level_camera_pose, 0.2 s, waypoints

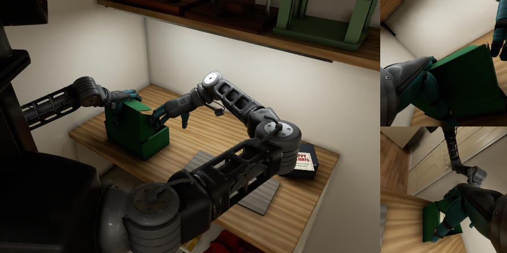R -73 631 850, -35 91 23, -89 -25 -38, 96, tips 15 -12 123, 21 104 125, 4 107 125, -11 105 122. L -234 645 935, 13 98 15, -45 20 -87, 96, tips 15 36 106, 21 -130 107, 4 -130 108, -12 -130 105. Base. Camera 778, 0 60 80, 100 0 0
R482658463465591523411475462096t500500500i500500500m500500500r500500500 L442661484513598515455520413096t500500500i500500500m500500500r500500500 B500500500

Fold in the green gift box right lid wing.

R480657465465591523411475463096t499500500i500502500r497500500 L441663483514598515455520413096t501500500i500501501
